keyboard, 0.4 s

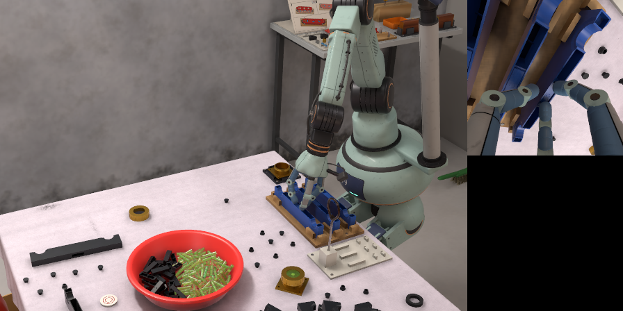R 199 1007 1580, -22 97 -12, -86 -25 -44, 22, tips 0 -18 147, 19 9 147, -15 9 147. Base. Camera 1068, 1 48 88, 100 -1 0

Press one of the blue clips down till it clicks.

> d1 r14 j1 z27 index -4 0 0 middle -1 0 0
